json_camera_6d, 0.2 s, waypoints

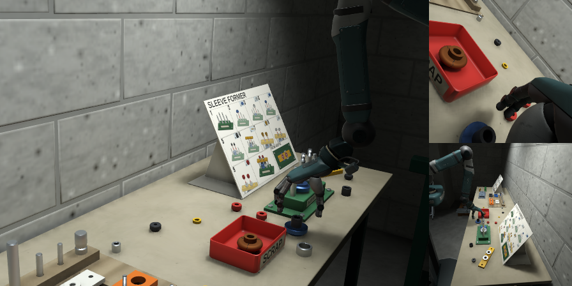R 209 163 1190, -6 96 29, -97 -12 22, 78, tips 15 0 125, 24 93 126, 6 93 126. Base. Camera 555, 6 -95 -29
{"arm": {"position": [0.209, 0.163, 1.190], "rotation": [-0.245, 0.267, -0.932, -0.968, -0.124, 0.219], "gripper": 0.078, "thumb": [0.015, 0.000, 0.125], "index": [0.024, 0.093, 0.126], "middle": [0.006, 0.093, 0.126]}, "base": [0.000, 0.000, 0.000]}

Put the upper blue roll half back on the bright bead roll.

{"arm": {"position": [0.207, 0.179, 1.195], "rotation": [-0.245, 0.267, -0.932, -0.968, -0.124, 0.219], "gripper": 0.070, "thumb": [0.015, 0.004, 0.125], "index": [0.024, 0.089, 0.126], "middle": [0.007, 0.088, 0.125]}, "base": [0.000, 0.000, 0.000]}
